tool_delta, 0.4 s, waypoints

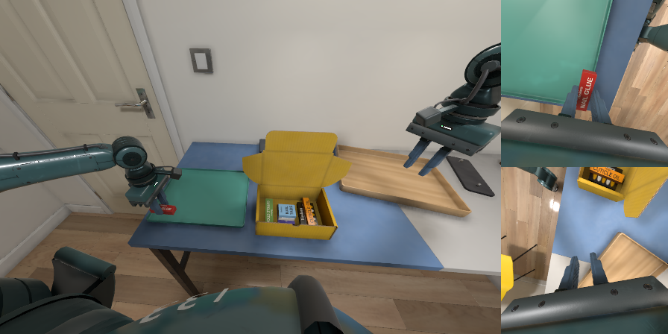R 397 254 304, 0 100 0, -44 0 90, 22. L -279 433 321, 1 100 1, -11 1 -99, 23. Base. Head 17 40. Camera 502, 0 64 77, 100 0 0

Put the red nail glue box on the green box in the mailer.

R500500500 L643484454500500546497 B500500500 E500500
